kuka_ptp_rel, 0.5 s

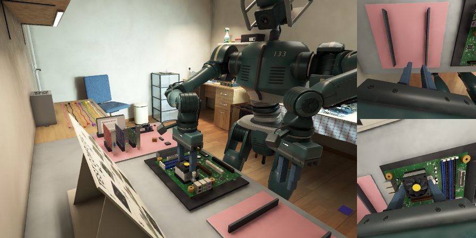R joints 63 15 -65 75 -120 99 69, 519 -66 89, -1 0 -100, -28 -96 0, 57. L joints 107 43 -123 98 -80 68 18, 476 228 132, -1 1 -100, -52 -85 0, 24. Torso joints 418. Base. Camera 1000 319 443, -71 -63 -31, -66 75 1

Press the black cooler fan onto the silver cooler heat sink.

R: PTP_REL {A1 -1.77, A2 -1.00, A3 -1.37, A4 -3.69, A5 -1.34, A6 -3.57, A7 -1.81}
R: GRIP(48.7)
L: PTP_REL {A1 -0.47, A2 -0.53, A3 0.13, A4 -1.22, A5 0.47, A6 0.11, A7 -0.75}
SET_torso({t1 -0.9})
